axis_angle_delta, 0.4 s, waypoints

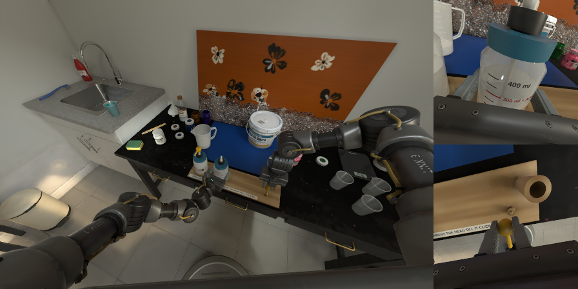R 462 -274 92, 1 0 -100, -38 -93 0, 24. L 594 -58 59, 84 -53 -14, -53 -85 0, 79. Base. Head -3 46. Camera 130 -5 748, 69 -4 -72, -5 -100 0

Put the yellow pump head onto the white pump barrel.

right position: 5.7 10.4 11.3; rotation: -0.42 0.02 -0.91 1.1; gripper: 1.6
left position: 0.0 0.0 0.0; gripper: 7.5
